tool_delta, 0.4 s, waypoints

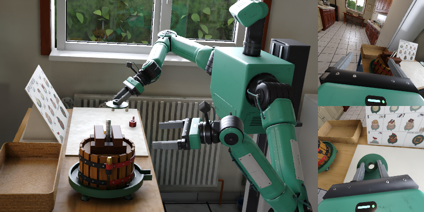R -142 609 1838, -69 65 -34, -44 0 90, 38. L 39 488 1177, -96 20 17, 15 -13 98, 110. Base. Camera 801, 2 32 95, 100 -7 0

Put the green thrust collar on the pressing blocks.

R580375516507500494462 L500500500500500500500 B500500500
